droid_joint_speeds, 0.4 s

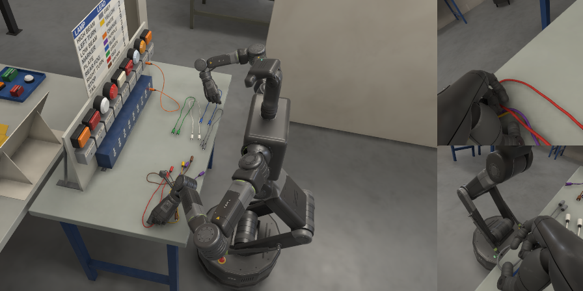R joints 107 78 -118 97 -52 101 95, 264 -407 63, -42 -15 -89, -35 94 0, 12, tips 18 28 106, 17 66 108, 6 44 74, -10 41 66, -21 39 59. L joints 66 74 -88 134 -151 91 -42, 386 346 -2, 28 -12 -95, -40 -92 0, 20, tips 17 -21 106, 17 -69 106, 6 -43 73, -10 -40 64, -21 -39 58. Torso joints 279. Base. Camera 71 1073 1299, 8 -68 -73, -98 -20 8

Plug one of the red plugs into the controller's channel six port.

[0.22, 0.05, 0.23, 0.04, 0.15, 0.36, 0.27, 0.88, 0.000, 0.000, 0.000, 0.000, 0.000, 0.000, 0.000, 0.000, 0.000, 0.000, 0.000, 0.000, 0.000, 0.000, 0.000, 0.30, 0.08, 0.29, 0.16, 0.47, 0.28, -0.24, 0.75, 0.000, 0.013, 0.001, -0.003, -0.021, 0.005, 0.000, 0.000, 0.008, 0.000, 0.000, 0.006, -0.001, 0.000, 0.007, 0.000, 0.000, 0.000, 0.000]
